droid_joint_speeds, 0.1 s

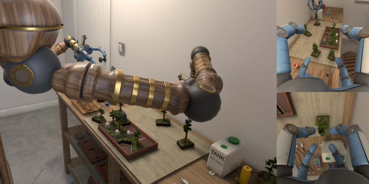R joints 38 79 -80 86 78 -99 97, 770 -212 216, 0 0 -100, 63 -78 0, 61, tips 0 -40 179, 40 0 179, 0 40 179, -40 0 179. L joints 92 49 -66 109 121 -91 77, 538 384 337, 22 -91 -34, -63 -40 67, 131, tips 0 76 179, 76 0 179, 0 -75 179, -76 0 179. Torso joints 398. Base. Camera -12 -808 690, 56 74 -38, 81 -58 6

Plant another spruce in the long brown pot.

[0.01, -0.20, -0.11, -0.02, -0.19, 0.13, -0.04, 0.69, 0.000, 0.000, 0.000, 0.000, 0.000, 0.000, 0.000, 0.000, 0.000, 0.000, 0.000, 0.000, 0.00, 0.00, 0.00, 0.00, 0.00, 0.00, 0.00, 0.32, 0.000, 0.000, 0.000, 0.000, 0.000, 0.000, 0.000, 0.000, 0.000, 0.000, 0.000, 0.000, 0.000, 0.000, 0.000, 0.00]
